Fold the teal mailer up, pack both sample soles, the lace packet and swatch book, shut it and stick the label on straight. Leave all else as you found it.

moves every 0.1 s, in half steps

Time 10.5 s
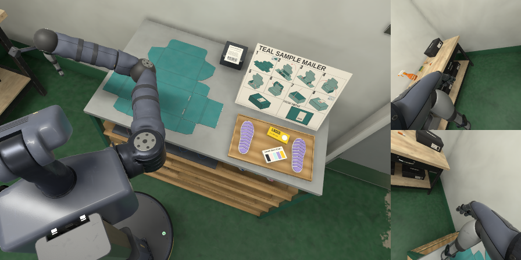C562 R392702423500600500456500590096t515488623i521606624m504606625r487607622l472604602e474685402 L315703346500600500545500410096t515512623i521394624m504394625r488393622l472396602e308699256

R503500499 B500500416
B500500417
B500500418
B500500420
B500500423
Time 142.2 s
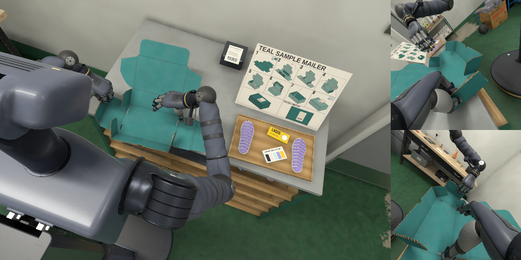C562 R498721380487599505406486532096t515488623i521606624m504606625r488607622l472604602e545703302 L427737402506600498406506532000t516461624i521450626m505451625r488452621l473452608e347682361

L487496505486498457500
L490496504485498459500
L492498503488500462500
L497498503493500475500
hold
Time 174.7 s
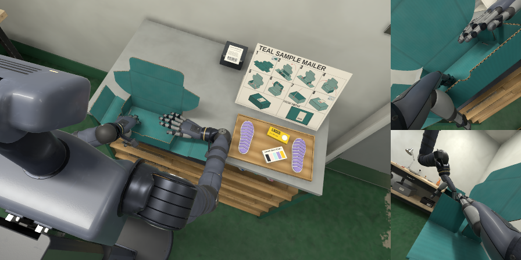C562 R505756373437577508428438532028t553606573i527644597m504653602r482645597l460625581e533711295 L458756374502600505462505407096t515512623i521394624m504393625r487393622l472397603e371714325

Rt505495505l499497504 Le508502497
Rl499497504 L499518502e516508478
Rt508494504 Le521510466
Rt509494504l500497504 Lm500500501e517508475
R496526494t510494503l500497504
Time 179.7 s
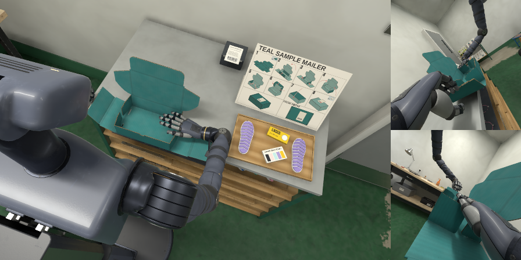C562 R505756374437577508428438532028t554605573i527644597m504653602r482645597l458625580e533711295 L409737402557582493419557511034t515477624i521428625m504428626r488428622l473425609e336683344

Rt507494505
Rl501498503 L499502502
Rl500498503 L489512506
Rl500498503 L483524508
Rl500498503 L489534506
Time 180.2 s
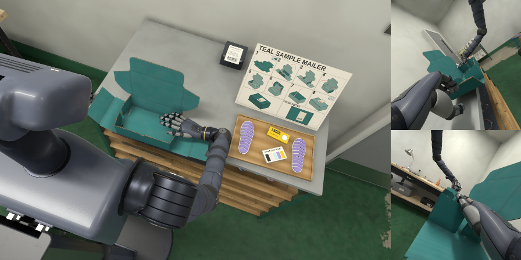C562 R505756374437577507428438532030t556604574i527644597m504653602r482645597l460624582e533711295 L407740403557582493419557511034t515477624i521428625m504428626r488428622l473425609e337684344

Rl500498504 L504536502
L524520495
R495526491500500500500 L534502491500500500500
Rl500497504 L537488490500502500500
Rl499498503 L535478493500504500500e498492506
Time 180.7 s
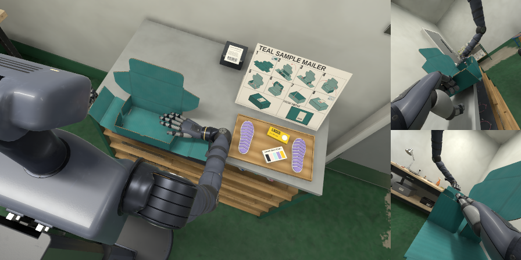C562 R505756374437577508428438532030t556604574i527644597m504653602r482645597l460623584e533711295 L412743401557582493419558511034t515477624i521428625m504429626r488428622l473425609e340688344

Rl499498503 L535474495500510500500e500490515
Rt505495504 L534474497500516500500m500500499
L536478498500520500500
Rl499497503 L538478499500520500500
Rt505496503 L539478495499512502500
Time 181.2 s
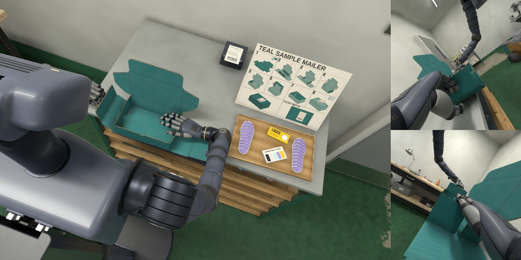C562 R505756374437577509428438531030t555604575i527644597m504653602r482645597l461623585e533711295 L421736399556582485422558523033t515477624i521428625m504429625r488428622l473425609e343687350

L538480492m500499501
L537482490498502499500
Rl498498502 L537484490
Rt506496502 L536486492
L531490494
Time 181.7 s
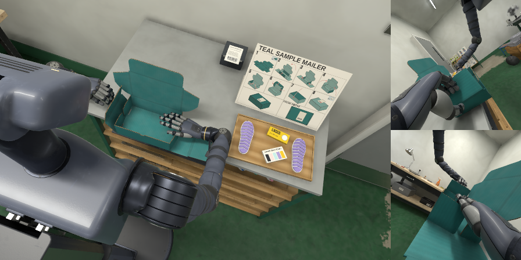C562 R505756374437577509428438531029t553604575i527644597m504653602r482645597l460623585e533711295 L431731396555582483422558524034t515477624i521428625m504428625r488428622l473425609e345688351

L529492493
Rt507496502 L528494495
L528496495
L529500493
L529502493e505502504
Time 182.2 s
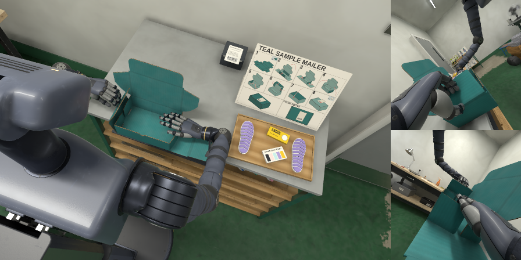C562 R505756374437577509428438531029t553604575i527644597m504653602r482645597l460623585e533711295 L439730394555582483422558525034t515477624i521429625m504428626r488428622l473425609e347689352

Rl499498503 L529502493
Rt506497502 L529504493
L529508493502500501500
Rl498497503 L528512495502500505500
Rt506496502 L526516496502500510500
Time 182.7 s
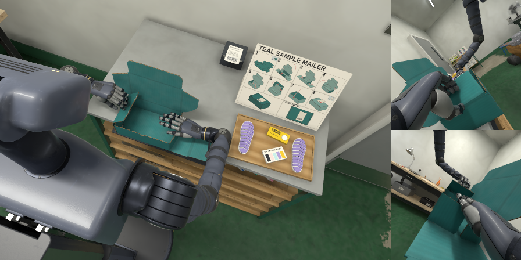C562 R505756374437577510428438531029t553605574i527644597m504653602r482645597l460624585e533711295 L446731391554583484421556525034t515477624i521429625m504428626r488428622l473425609e350691353

Rt507496502l498497503 L523522497504498515500
Rt508495502 L518524499506498518500
Rt508495502 Lm500501500
Rt508495502 L506508502
L504506502
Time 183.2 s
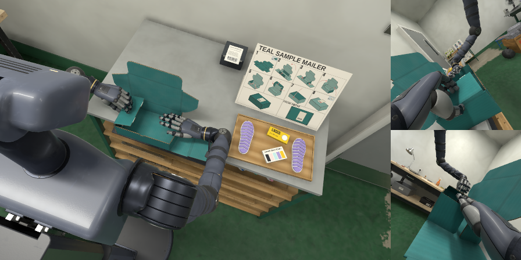C562 R505756374437577510428437531029t554605574i527644597m504653602r482645597l461622587e533711295 L449735390546588487416547526035t515479624i521428625m504428626r488428622l473425609e351691355

R495530491l497499500 Lt499499500
Rl497499500 L504508502501500503500
R495526491t507495503l497499499 L506514501503502514500m499501499
R495524491l497499499 L509520499505502524500m499502499
Rl498500498 L508520501508500527500t500498500
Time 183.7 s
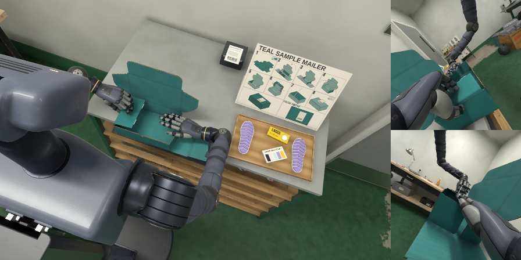C562 R505755374437577509428438531030t555604574i527644597m504653602r482645597l460622587e533711295 L450737390537592489412538528037t514480625i521428625m504428625r488428622l473425609e352689358

Rl498501497 L504516502508500527500t500497500
R494526493t506496503l498502496 L504514502508500527500t501496500m500502500
Rt505496503l498502495 L504516500507500529500
Rt503496504l498502494 L506520501508500527500
Rt502497504l498503494 L506526501509500525500m501501501
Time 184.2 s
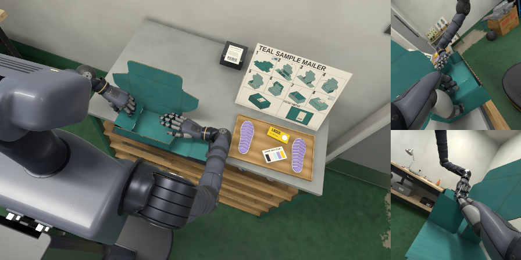C562 R505756374437577509428438532030t554604574i527644597m504653602r482645597l459625583e533711295 L450741390512599497405512530033t515477625i521428625m503429625r488428622l473425609e355686364

Rt502497504l499502494 L506528501507500520500t500499499
Rt502497503l500500499 L504530502504500515500
Rt500498503 L500530500e511502505
Rt501498503l500498503 L500530500m500501500
Rt501498503r501500501l500498504 L499530502m500500499
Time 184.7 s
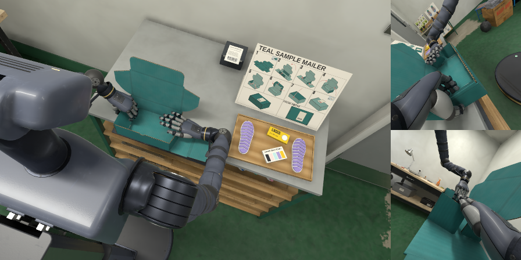C562 R505757374437577508429438532029t549605575i527644597m504653602r482645597l459626578e533711295 L450749390500600500405500530034t515478624i521428625m504429626r488428622l473425609e359687366

Rt502498502l500498504 L500530500m500500499
Rl501497504 L499520502i500501500m500501500
Rt502499501l501497504 Lt500498500m500501501
Rl501497504 Lt500496500i500503500r500505500l500505500
Rt503499501l500498504 Lt501492499i500505499m500502499
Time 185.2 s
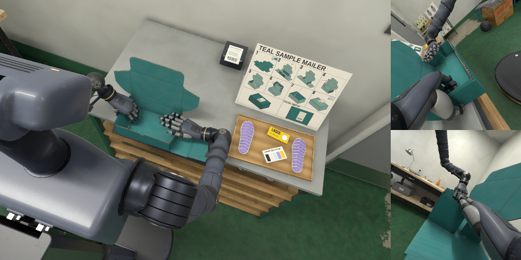C562 R505756374437577509428438532028t548605575i527644597m504653602r483645598l459625581e533711295 L450752390501600500405500530035t515478624i521428626m504428626r488429622l473427609e360689365

Rr499500500 Lt501491499i500505499r500502499
Rl500497505 Lt500494499i500503499m500501499r500502499
Rt503499500l501496506 Lt501484496i500508498m500505499r500503499l500502500
L499504502t503470490i499517496m500509498r500504499
L499504502t505457481i499524493m500513496r501506498
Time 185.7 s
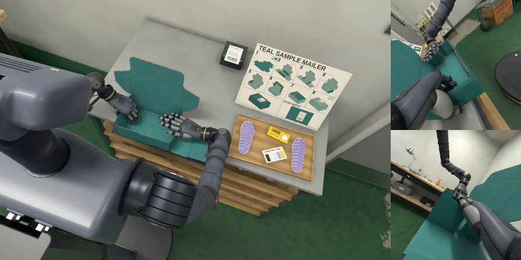C562 R505756374437577510428438530028t550605575i527644597m504653602r482645598l460625583e533711295 L449752390500600501405500530028t515474623i521431625m504430625r487431622l473432609e359689365

Rl500495505 L499502502r501506498
Rt502499500l500495505 L504500500498500495500t505462482i500521493m500510497l500503500
L506498502498500490500t504472486i499522491m500512496r500503500l500505500
L504498502495500487500i499522491m501512496r500503500l500505500
Rt502499501 L501496503494500484500t503475488i499522491m501512496r500503499l500504500
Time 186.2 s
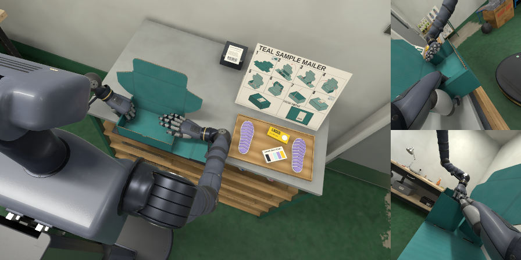C562 R504756374437577510428438530028t549606574i527644597m504653602r482645598l461622585e532711294 L448753390504600499405504530003t515457619i520439624m504438623r488437620l473436609e358689363

L498496506494500482500t504474487i499523490m501512495r500504499l500503500
Rl499498503 L496500505495500481500m500513495r500504499l500503499
L493500506496498485500m500513494l501504499
Rl499497504 L493498506
L495496507500498500500r500504499
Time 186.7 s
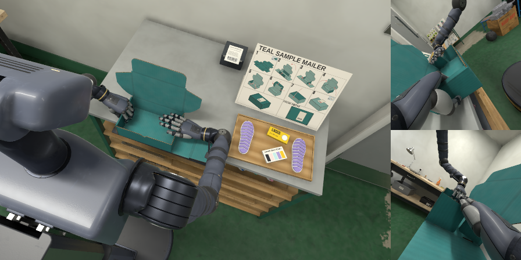C562 R505756373437577510428438530028t549606574i527644597m504653602r482645598l460623584e532711294 L448753390517598495406518530002t517458620i525441625m504440624r488439620l473437609e356690360

L499498506503498508500
L502500505506496518500
L503502503508498523500i494523489r501505498
L504502502508498523500
Rl499496504 L503502503508498523500
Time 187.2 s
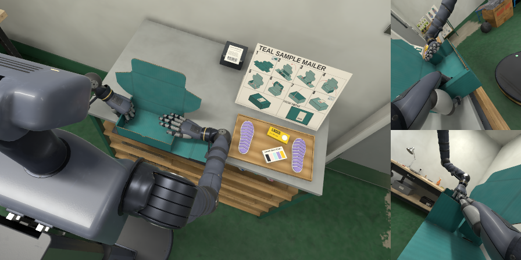C562 R505756374438577511428438530028t549606574i527644597m504653602r482645598l460623585e532711294 L448753391501600500405501530003t517458621i525441625m504440624r488440620l473439609e358688364

L503502503505498519500
Rl499496504
L498502504501500503500
hold
hold
L501502503499500497500t501484493i496513495m500506497r500502500
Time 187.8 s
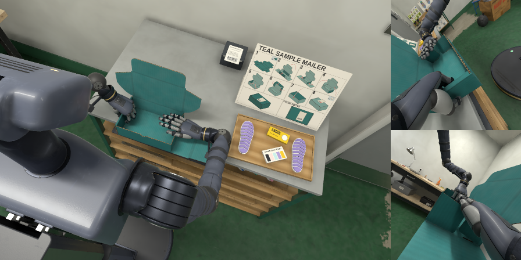C562 R505756373438577510428438530028t549606574i527644597m504653602r482645598l460622586e532711294 L448753391493600503405492530003t516459621i524441624m504441624r488440620l473440609e360688366

L503502499497500492500t500498500i500501500m500501500r500501500
L505500498498500490500t500501500i501499500m500499500r500498500l500498500
L506500496497502492500t501502500i502497500m500497500r500497500l500497500
L506498496498502495500t501502499i501496500m500496500r500496500l500495500
Rl499498503 L505496498499500497500t501507500i500493500m500492500r500492500l500490500
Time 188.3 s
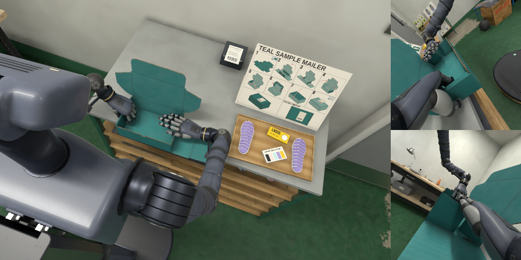C562 R504756373438577510428438530028t548606574i527644597m504653602r482645598l460622586e532711294 L449753390500600501405499531013t516465623i525437625m504437624r488437620l473437609e359689365

L504484500t500511501i499490500m500490500r500492501l499490500
Rl499498503 L502470501498500499500t499513501i498491500m500491500
Rl498498503 L500456504t499507501i496494500m500496501r499497501l499497500
L498446504i496497500m500500501
L498440504i498501500l500499500
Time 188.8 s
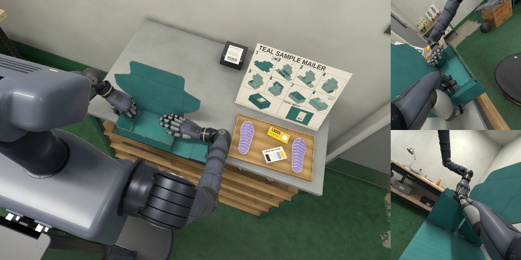C562 R504756373438577511428438530028t548606574i527644597m504653602r482645598l461624585e532712294 L449743389501600500405500531038t515478624i521425625m504426625r488429621l472427609e357685366

Rl498496504 L496442505t500499501i500504500m500502500e486472513
Rl498497502 L485458511m500502500
Rl498497503 L475478513t500499500i501500500r500502500l500501500
Rl497498501 L480500511t501489498i500504499m500504499r500500501l500500501
L491518507t500501500i500501500m500501500r500499500
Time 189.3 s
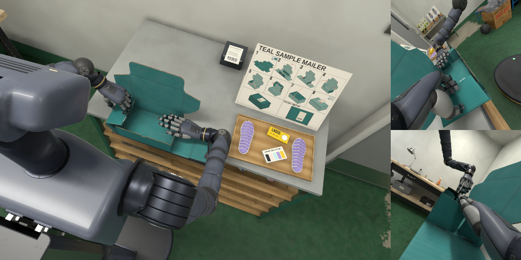C562 R504756373438578511428438529028t548606574i527644597m504653602r482645598l461622587e532711294 L444733390501600500405500531031t515475624i521429625m504429625r487429622l472427609e352680367

Rl497498500 L498526506t500503500r500499500l500499500
L502524505t499505501i500499501
Rl497499500 L501526503
Rl497499499 L498534504i499497501
Rl498499499 L498538506
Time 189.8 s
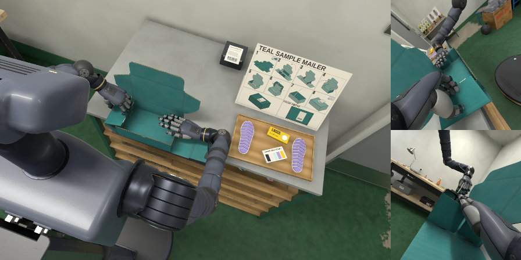C562 R504756373438578511428438529027t548606574i527644597m504653602r482645598l460622587e532711294 L445736390503600500405503531029t515477625i521433624m504432624r487428622l472426609e352681366

Rl498500498 L498540506i499494502m500496501
Rl498501497 L495540507i499492503m499495502
Rl498501496 Li499491504m499493503
Rl498502496 Li499489504m499492503
Rt503498502l498502495 Li499488504m500492503
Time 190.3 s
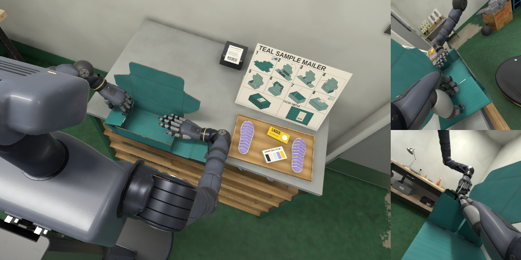C562 R504756373438577510428438530027t548606574i527644597m504653602r482645598l459624584e532711294 L445736390504600499405504531029t515477625i521434624m504432624r487428622l472426609e352681366

Rl498501496 Li500487504m500491503
Rl499501496 Li500486504
Rl499501496 Li500485503m500491503
Rl499501495 Li499484502
Rl498502495 Li499484502
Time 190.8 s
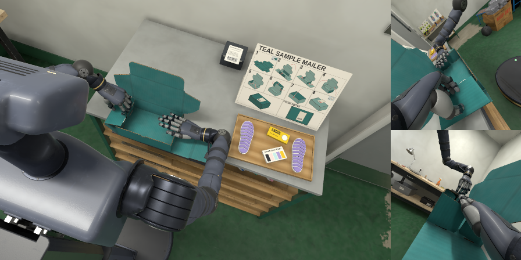C562 R504756373437577509428438531027t547606574i527644597m504653602r482645598l459627579e532711294 L445736390504600499405504531031t515477625i521433625m504430625r487428622l472426609e352681366

Li499483502
Rl500499499 L498528506t500501500i499482502m500492502
L498502506501500507500i499481502
Rl500498502 L499486506501500503500
R499514497t503497503l500499502 L500480504500498496500m500499501
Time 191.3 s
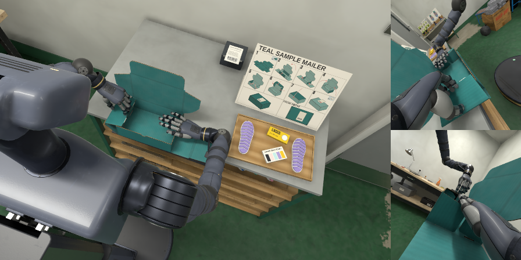C562 R504757373437577508428438532027t549606574i527644597m504653602r482645597l459626577e532711295 L444734391503600499405503531044t515478625i520416627m504422627r487428622l472426609e351680366

Rl500498504 L488486503496498483500i500506499m500505499
R498514495l500498504 L472500505488500467500i501512499m500506499
Rr500500499l500498504 L460514513483500449500i501512499
Rt503498502l500498504 L453522519479500437500i501508499m500502499
L457528519479500432500i500506499
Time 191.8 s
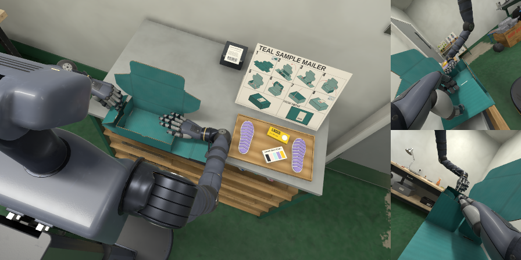C562 R504757373437577509428438532028t548605575i527644597m504653602r482645597l459625580e532711295 L437734393539591487413541528036t515478625i521427626m504428626r487428622l472426609e344683356

Rr501500500l500498504 L468532514480498435500
Rt503499501r500500501 L479536508482498440500
Rt503499501 L486542507482500445500
Rl500497504 L499540502485502454500i500502499
Rl500496505 L519526497492500477500
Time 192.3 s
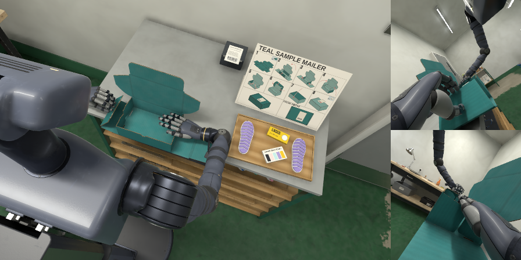C562 R504757373437577509428438531028t548606575i527644597m504653602r482645597l460625582e532711294 L433742395580555475448584517033t515478625i521430625m504428625r487428622l472426609e359699351

L532512492499500497500i500499500
Rt503499500l499496505 L537500490501502507500i500498501e494498498
Rl499496505 L537492490504502515500i500498501
L536486492508500523500
L534484491508500527500
